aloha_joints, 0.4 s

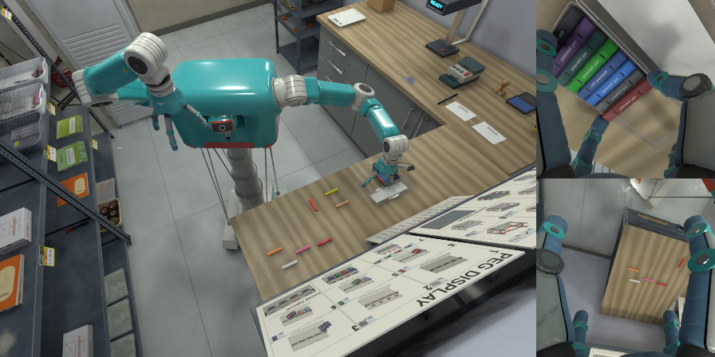R joints 128 32 -64 69 125 -115 -13, 353 -24 501, 0 0 -100, 0 100 0, 126, tips 0 -73 123, 72 0 123, 0 72 123, -72 0 123. L joints -32 62 33 101 -111 93 15, 195 653 23, 1 0 -100, 88 48 1, 57, tips 0 36 124, 80 0 120, 0 -35 123, -88 0 116. Torso joints 522. Base. Camera 873 299 1027, -55 -11 -83, -7 99 -8
[-0.562, 1.074, 0.583, 1.769, -1.941, 1.624, 0.258, 0.45, 0.000, 0.036, 0.124, 0.080, 0.000, 0.120, 0.000, -0.035, 0.123, -0.088, 0.000, 0.116, 2.238, 0.560, -1.118, 1.197, 2.187, -2.013, -0.220, 1.00, 0.000, -0.073, 0.123, 0.072, 0.000, 0.123, 0.000, 0.072, 0.123, -0.072, 0.000, 0.123, 0.522, 0.000, 0.000, 0.000]

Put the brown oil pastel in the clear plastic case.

[-0.559, 1.075, 0.579, 1.764, -1.938, 1.625, 0.255, 0.51, 0.000, 0.039, 0.124, 0.082, 0.000, 0.119, 0.000, -0.038, 0.123, -0.088, 0.000, 0.115, 2.238, 0.560, -1.118, 1.197, 2.187, -2.013, -0.221, 1.00, 0.000, -0.073, 0.123, 0.072, 0.000, 0.123, 0.000, 0.072, 0.123, -0.072, 0.000, 0.123, 0.522, 0.000, 0.000, 0.000]
